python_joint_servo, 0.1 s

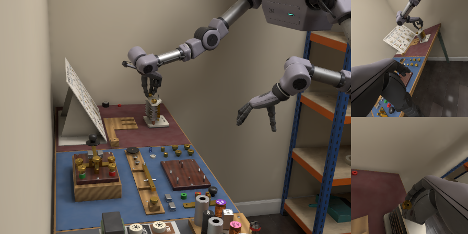R joints 44 -2 32 -22 -111 148, 514 -338 133, -4 -3 -100, -85 -53 5, 21, tips 14 29 125, 22 65 126, 5 63 124, -12 43 55, -28 40 51. L joints -17 37 127 56 -68 -30, 369 289 189, 3 -4 -100, -64 77 -5, 96, tips 15 12 123, 26 -105 124, 5 -106 125, -16 -106 122, -40 -102 103. Torso joints 564. Base. Camera 1276 1428 721, -43 -84 -34, -90 44 5
right.servo_j([0.774, -0.028, 0.567, -0.379, -1.944, 2.584])
right.gripper.move(0.021)
right.move_thumb(0.014, 0.029, 0.125)
right.move_index(0.022, 0.065, 0.126)
right.move_middle(0.005, 0.063, 0.124)
right.move_ring(-0.012, 0.043, 0.055)
right.move_little(-0.028, 0.040, 0.051)
left.servo_j([-0.293, 0.642, 2.210, 0.969, -1.185, -0.528])
left.gripper.move(0.096)
left.move_thumb(0.015, 0.012, 0.123)
left.move_index(0.026, -0.105, 0.124)
left.move_middle(0.005, -0.106, 0.125)
left.move_ring(-0.016, -0.106, 0.122)
left.move_little(-0.040, -0.102, 0.103)
torso.move(0.564)
base.move(0.000, 0.000, 0.000)

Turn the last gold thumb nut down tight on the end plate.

right.servo_j([0.704, -0.046, 0.679, -0.476, -1.931, 2.435])
right.gripper.move(0.022)
right.move_thumb(0.015, 0.029, 0.124)
right.move_index(0.022, 0.066, 0.126)
right.move_middle(0.005, 0.064, 0.124)
right.move_ring(-0.012, 0.042, 0.056)
right.move_little(-0.028, 0.039, 0.051)
left.servo_j([-0.296, 0.645, 2.211, 0.970, -1.182, -0.527])
